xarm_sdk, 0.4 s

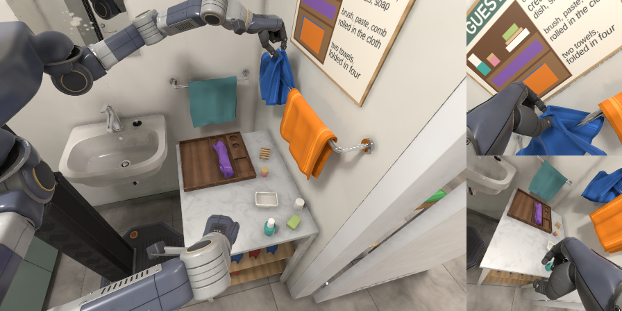R 432 -309 272, 0 0 -100, 34 94 0, 19, tips 15 23 125, 15 71 126, 6 44 74, -10 40 66, -21 39 59. L 730 130 554, 47 1 -88, -88 -1 -47, 0, tips 15 -37 124, 16 -56 125, 7 -45 63, -10 -43 56, -22 -42 51. Base. Camera 429 -530 850, 15 66 -74, 97 -23 -1
right.set_servo_cartesian([432.5, -308.7, 272.2, 179.8, 0.1, 160.0])
right.set_gripper_position(173)
right.move_thumb(15.0, 22.8, 124.6)
right.move_index(15.0, 70.7, 125.7)
right.move_middle(6.4, 43.7, 74.4)
right.move_ring(-9.5, 39.9, 65.6)
right.move_little(-20.9, 38.9, 59.3)
left.set_servo_cartesian([730.1, 130.3, 553.6, -152.2, 0.3, -89.5])
left.set_gripper_position(0)
left.move_thumb(15.1, -37.3, 124.0)
left.move_index(16.4, -56.1, 125.2)
left.move_middle(6.5, -44.8, 62.9)
left.move_ring(-10.0, -43.0, 55.9)
left.move_little(-22.0, -42.1, 51.1)
base.move(0.0, 0.0, 0.0)

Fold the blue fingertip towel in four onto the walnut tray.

right.set_servo_cartesian([432.4, -308.7, 272.0, 179.8, 0.1, 160.0])
right.set_gripper_position(175)
right.move_thumb(15.1, 22.7, 124.2)
right.move_index(14.9, 70.5, 125.7)
right.move_middle(6.3, 43.8, 73.8)
right.move_ring(-9.6, 39.9, 65.7)
right.move_little(-21.5, 38.8, 58.9)
left.set_servo_cartesian([724.9, 149.4, 585.0, -152.2, 0.4, -89.5])
left.move_thumb(15.9, -46.5, 121.2)
left.move_index(18.1, -45.4, 121.2)
left.move_middle(6.5, -44.8, 63.4)
left.move_ring(-10.1, -43.3, 55.8)
left.move_little(-21.7, -41.6, 51.2)
